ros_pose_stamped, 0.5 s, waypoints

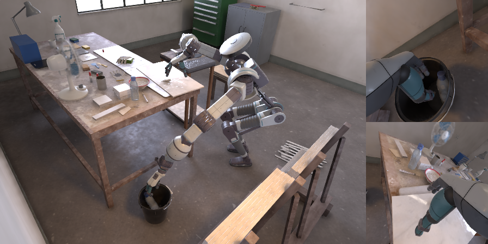R 653 113 917, 0 0 -100, 100 0 0, 119, tips 21 -14 152, 30 130 154, 6 130 155. L 773 668 239, 1 0 -100, -58 -81 -1, 52, tips 21 -21 153, 30 -93 154, 6 -92 154. Camera 555 1843 1731, 2 -81 -59, -100 -4 4
right_pose: {position: {x: 0.6532, y: 0.1134, z: 0.9172}, orientation: {x: 0.707, y: 0.708, z: 0.001, w: 0.001}}
right_gripper: {position: 0.1190}
right_thumb: {thumb_x: 0.0213, thumb_y: -0.0136, thumb_z: 0.1519}
right_index: {index_x: 0.0300, index_y: 0.1296, index_z: 0.1536}
right_middle: {middle_x: 0.0057, middle_y: 0.1303, middle_z: 0.1545}
left_pose: {position: {x: 0.7733, y: 0.6677, z: 0.2386}, orientation: {x: -0.952, y: 0.305, z: -0.007, w: 0.003}}
left_gripper: {position: 0.0517}
left_thumb: {thumb_x: 0.0208, thumb_y: -0.0208, thumb_z: 0.1530}
left_index: {index_x: 0.0301, index_y: -0.0933, index_z: 0.1545}
left_middle: {middle_x: 0.0058, middle_y: -0.0923, middle_z: 0.1541}

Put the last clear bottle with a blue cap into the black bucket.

right_pose: {position: {x: 0.6532, y: 0.1133, z: 0.9168}, orientation: {x: 0.707, y: 0.708, z: 0.001, w: 0.001}}
left_pose: {position: {x: 0.7715, y: 0.6581, z: 0.4398}, orientation: {x: -0.952, y: 0.305, z: -0.005, w: 0.001}}
left_gripper: {position: 0.0609}
left_thumb: {thumb_x: 0.0212, thumb_y: -0.0167, thumb_z: 0.1530}
left_index: {index_x: 0.0301, index_y: -0.0985, index_z: 0.1543}
left_middle: {middle_x: 0.0058, middle_y: -0.0984, middle_z: 0.1541}
